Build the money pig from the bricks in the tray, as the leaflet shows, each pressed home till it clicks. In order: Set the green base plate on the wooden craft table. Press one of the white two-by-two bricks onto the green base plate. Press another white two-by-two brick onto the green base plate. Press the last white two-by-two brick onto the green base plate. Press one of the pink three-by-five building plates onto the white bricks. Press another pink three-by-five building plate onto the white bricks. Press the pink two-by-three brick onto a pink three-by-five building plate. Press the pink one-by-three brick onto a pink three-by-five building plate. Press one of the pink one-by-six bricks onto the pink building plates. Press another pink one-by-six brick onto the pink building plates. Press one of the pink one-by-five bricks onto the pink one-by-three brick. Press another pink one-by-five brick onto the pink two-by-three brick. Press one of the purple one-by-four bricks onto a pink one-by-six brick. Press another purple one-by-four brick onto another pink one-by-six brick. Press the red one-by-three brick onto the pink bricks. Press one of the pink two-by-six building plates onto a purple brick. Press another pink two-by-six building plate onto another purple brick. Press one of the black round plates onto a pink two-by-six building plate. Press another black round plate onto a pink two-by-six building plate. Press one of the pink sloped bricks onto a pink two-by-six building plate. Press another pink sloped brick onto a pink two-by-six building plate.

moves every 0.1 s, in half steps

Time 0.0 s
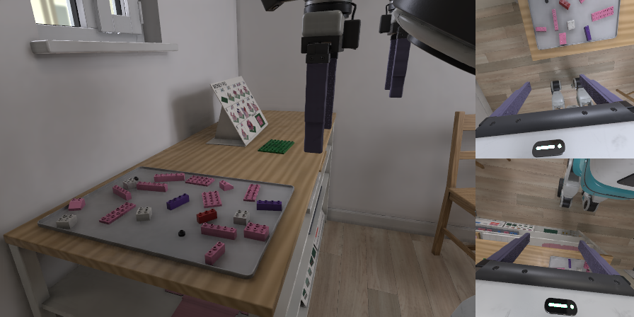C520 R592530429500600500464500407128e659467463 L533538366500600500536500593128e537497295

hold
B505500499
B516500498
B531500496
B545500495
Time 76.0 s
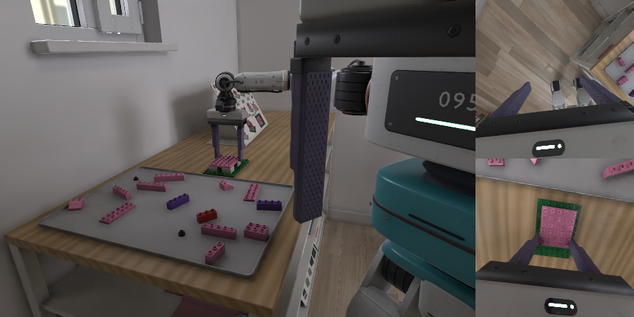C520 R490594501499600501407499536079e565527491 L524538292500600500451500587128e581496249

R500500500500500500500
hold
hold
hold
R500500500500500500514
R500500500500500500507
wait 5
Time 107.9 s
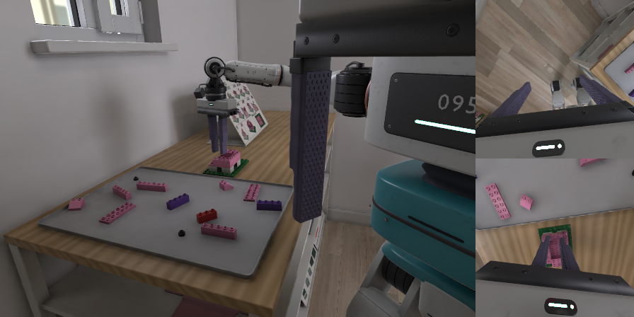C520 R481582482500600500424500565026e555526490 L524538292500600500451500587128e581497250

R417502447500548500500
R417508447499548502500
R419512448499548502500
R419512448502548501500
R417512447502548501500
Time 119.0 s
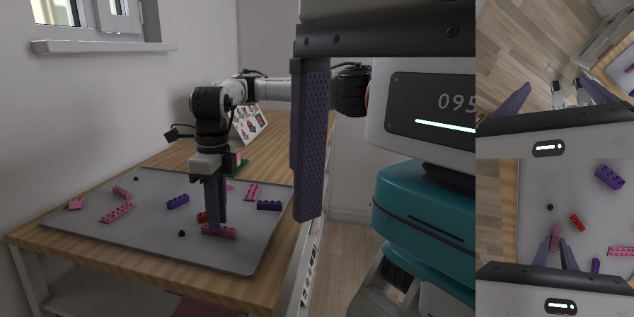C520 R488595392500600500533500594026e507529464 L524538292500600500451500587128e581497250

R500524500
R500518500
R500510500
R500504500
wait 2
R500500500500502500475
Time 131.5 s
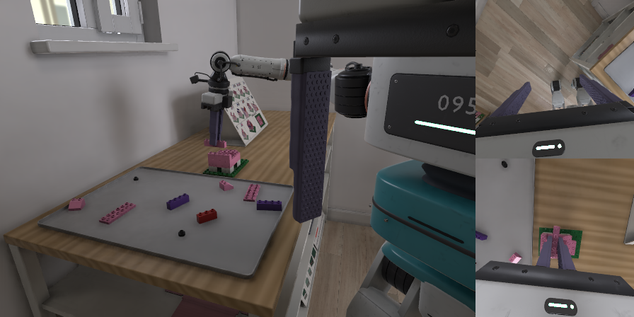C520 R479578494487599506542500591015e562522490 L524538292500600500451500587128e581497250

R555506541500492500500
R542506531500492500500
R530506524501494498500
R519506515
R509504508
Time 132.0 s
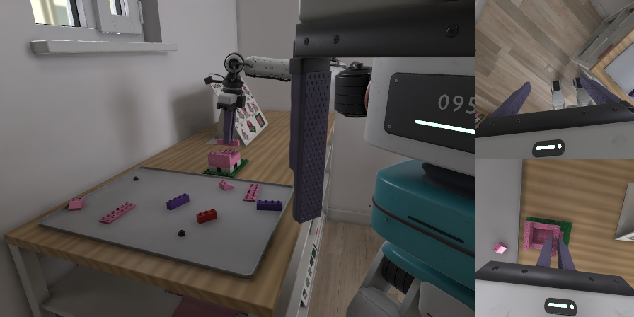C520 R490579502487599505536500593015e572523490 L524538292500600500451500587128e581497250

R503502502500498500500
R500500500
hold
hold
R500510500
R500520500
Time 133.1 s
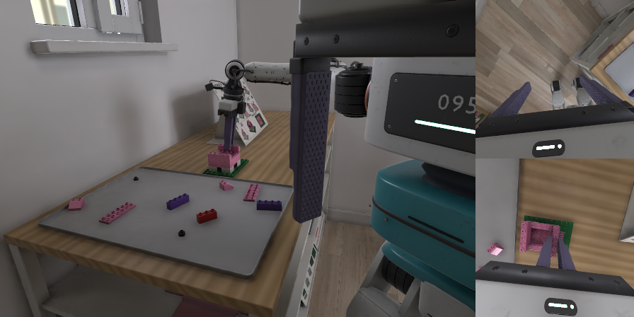C520 R490585502487599505536500593015e573524490 L524538292500600500451500587128e581497250

R498530499
R500528500
R500522500
R500514500
R500506500
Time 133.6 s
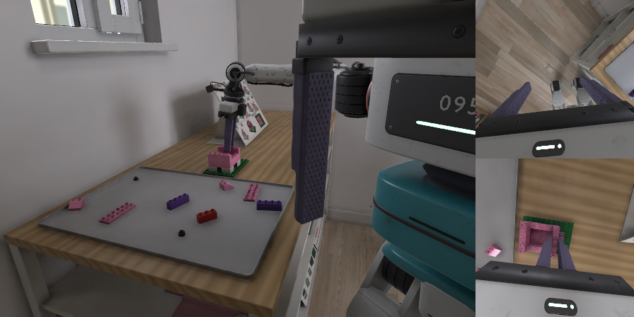C520 R490586502486599506536500593015e573525490 L524538291500600500452500587128e581497250

R501504498
hold
hold
R500500500500500500500
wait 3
R500500500500500500514
R500500500500500500511
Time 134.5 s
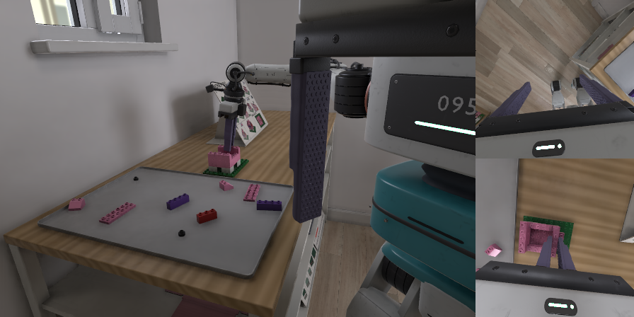C520 R490586502486599506536500593015e574525490 L524538292500600500451500587128e581497250

hold
hold
R500492500
R500472500498500499500
R498460492499496497500
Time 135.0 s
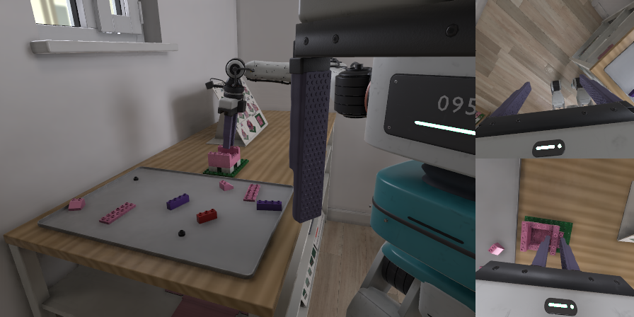C520 R490582502487599505536500593026e573524490 L524538292500600500451500587128e581497250

R490468473499486497500
R480482454499476497500
R473490436499466495500e464506502
R467494418499462495500
R460498405500460496500
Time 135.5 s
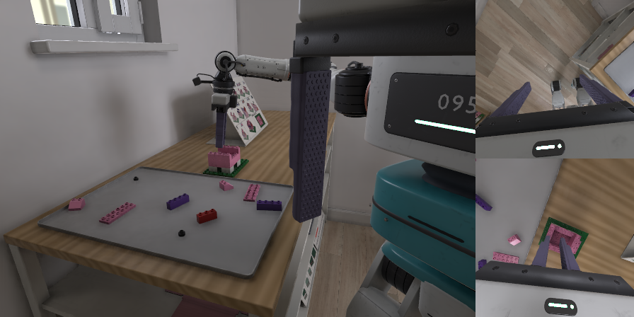C520 R484578488489599502512500599026e565524491 L524538292500600500452500587128e581497250

R459502400500460496500
R457508399499460495500
R457516399499460495500e430506489
R459522400499460497500e424510484
R459524400499460497500e422510478
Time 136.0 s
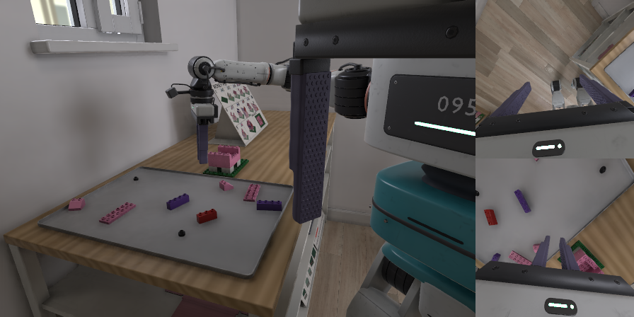C520 R471582457494600498469500595026e546524488 L524538292500600500451500587128e581497250

R459524400502460497500
R460524405502460497500
R462522413502460497500
R468522424501460498500
R475522439501462498500
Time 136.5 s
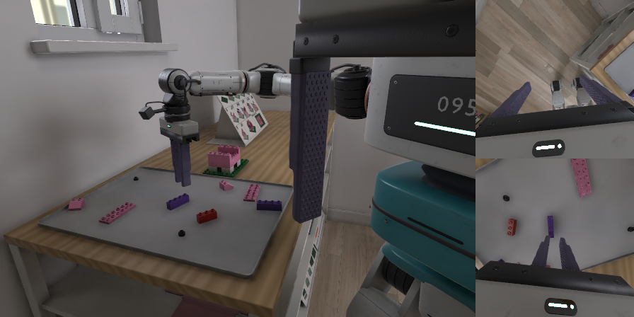C520 R461587435498600499438500579026e524527479 L524538292500600500451500587128e581497250

R482520455501468498500
R489516471501478498500
R493512484500486500500
R497508494500494500500
hold
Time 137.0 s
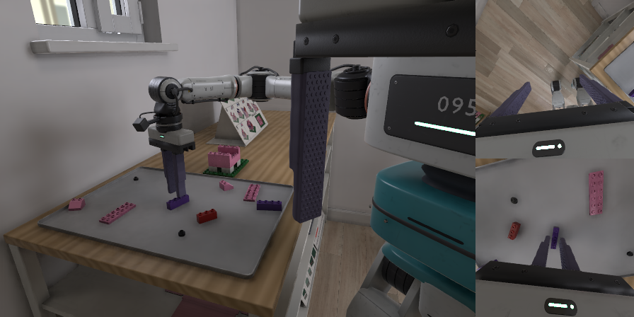C520 R458592428500600500424500565026e517528474 L524538292500600500452500587128e581497250

hold
hold
R499510502e502486501 Le500492496
R499522502
R500528500
R500526500
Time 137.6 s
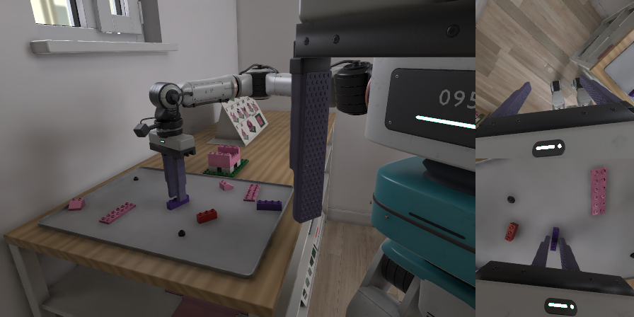C520 R458596428500600500425500566026e517527474 L524538292500600500451500587128e581496249

R500516500
R500510500
hold
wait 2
R500500500500500500475
hold
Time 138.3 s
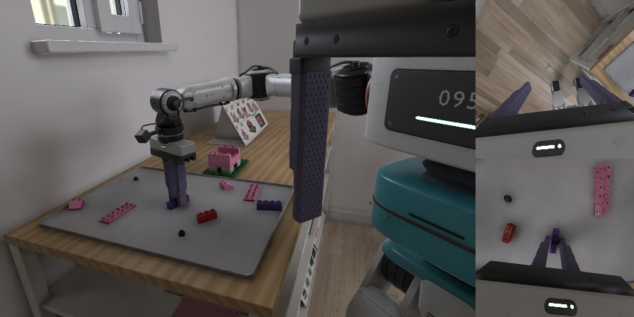C520 R458598428500600500425500566026e517527474 L524538292500600500451500587128e581496249

hold
hold
hold
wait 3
R505490515500498500500
R510480534500494500500
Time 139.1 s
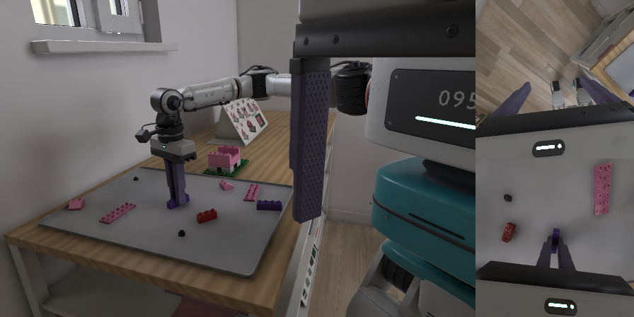C520 R458598428500600500424500565015e518527475 L524538292500600500451500587128e581496249

R516472553500490500500
R519468567500490500500
R522466578500488500500
R525464584501488498500
R527464589501488498500
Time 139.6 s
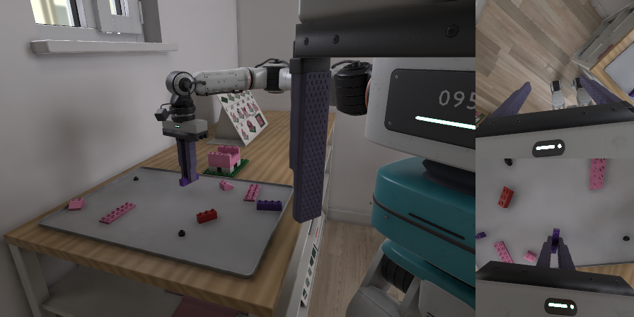C520 R464589448500600500418500557015e531523483 L524538292500600500451500587128e581496249

R527464589500488500500
R527464589500490500500
R527466589501490498500e548498516
R528472590501488498500
R526480591501488498500
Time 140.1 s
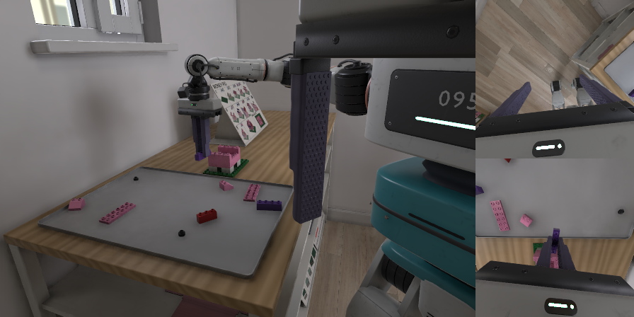C520 R472579473500600500412500547015e546521488 L524538292500600500451500587128e581496249

R524490586503488499500
R523502576502488501500
R520506565502490501500
R516506553500492500500
R509506536501492498500
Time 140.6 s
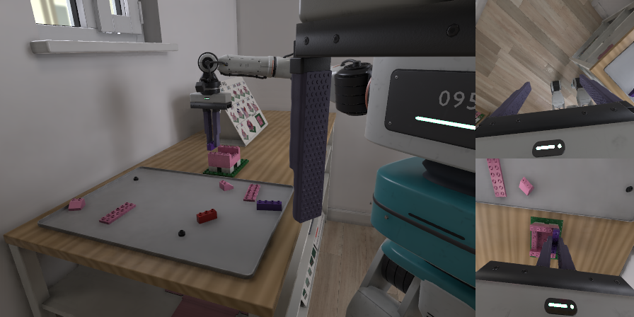C520 R478579492499600500408500539015e553519489 L524538292500600500451500587128e581496249

R508506523
R505504512502498501500
hold
hold
hold
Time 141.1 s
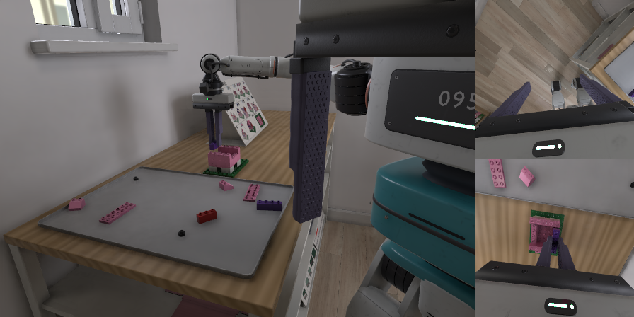C520 R479580496500600500407499536015e554519490 L524538292500600500451500587128e581496249

R498504499
R498508499
R498508499
R500506500e497508501
R500508500
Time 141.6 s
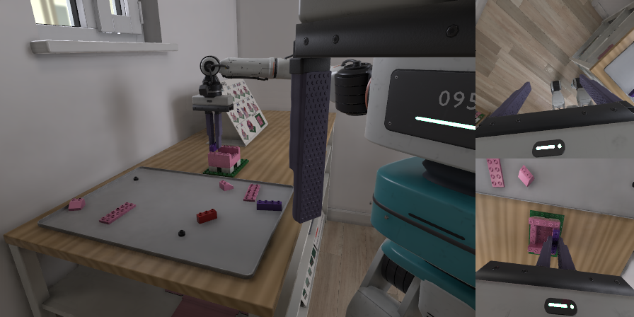C520 R479582496500600500407500536015e554519490 L524538292500600500451500587128e581496249

R500508500
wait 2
R500500500
hold
R500502500
R500508500
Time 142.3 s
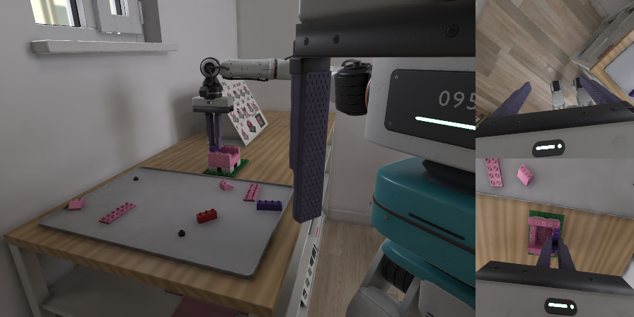C520 R479583496500600500407499536015e554520490 L524538292500600500451500587128e581496249

R501514498
R501514498
R500514500
R500520500
R500524500
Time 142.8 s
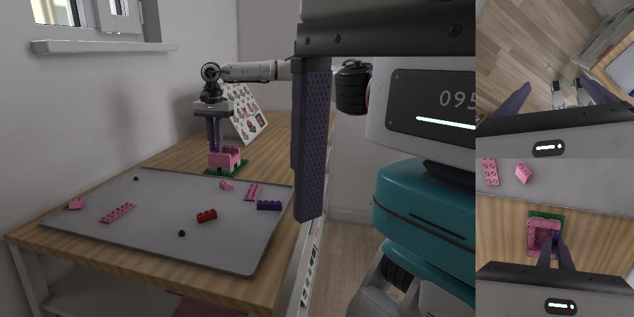C520 R479586496499600500407499536015e554520490 L524538291500600500451500587128e581496249

R500524500
R500520500
R500512500
R500506500
R500504500
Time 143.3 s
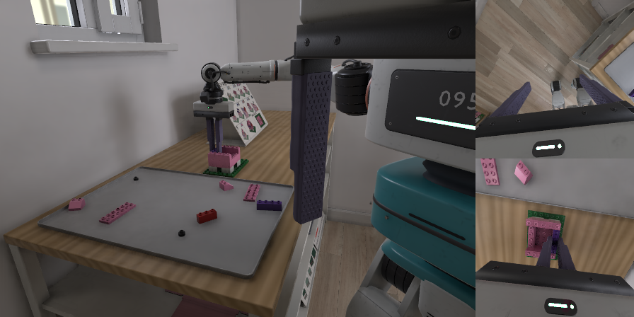C520 R479586496499600501407499536015e555520490 L524538292500600500451500587128e581496249

hold
hold
R500504500500500500514
R500504500500500500511
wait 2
R500486500
